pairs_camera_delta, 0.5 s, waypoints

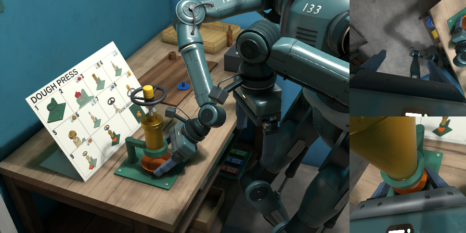R -48 126 1135, -71 61 34, -7 -55 83, 90. L 158 45 790, 7 83 56, -27 -52 81, 110. Base. Camera 767, -8 -83 -56

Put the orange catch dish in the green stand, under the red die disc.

R: position x=-6 y=+2 z=+2 rotation rx=+0.0 ry=-0.3 rz=+0.4 grip=+20 | L: position x=-1 y=+1 z=+0 rotation rx=+0.0 ry=+0.1 rz=-0.1 | base forward=+0 left=+0 turn_left=+0.0
